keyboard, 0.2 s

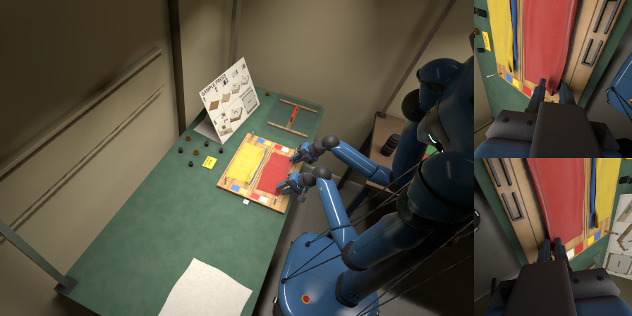R 379 1045 914, -51 83 22, -77 -56 32, 11. L 301 1044 732, -52 83 22, 76 56 -33, 30. Base. Camera 1069, 7 75 65, 100 -9 0

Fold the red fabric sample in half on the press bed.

R> d2 r3 s1 z21 L> d1 r2 s1 z6
